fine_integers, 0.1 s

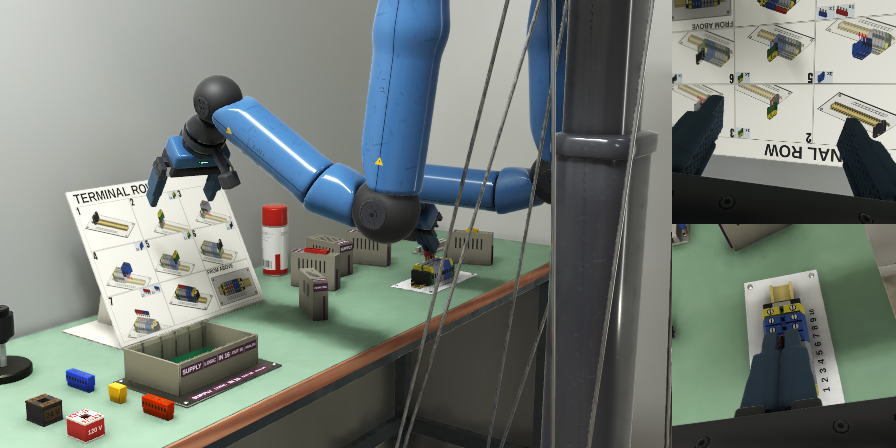R 356 -326 86, 1 -71 -71, -100 -1 0, 5. L 532 216 248, 63 -23 -74, 34 94 0, 94. Base. Camera -564 1248 490, 59 -79 -20, -80 -60 0
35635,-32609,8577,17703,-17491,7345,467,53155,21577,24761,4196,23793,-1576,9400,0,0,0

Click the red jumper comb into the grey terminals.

35694,-32575,8023,17658,-17604,7338,0,53165,21577,24757,4199,23795,-1569,9400,-14,17,2
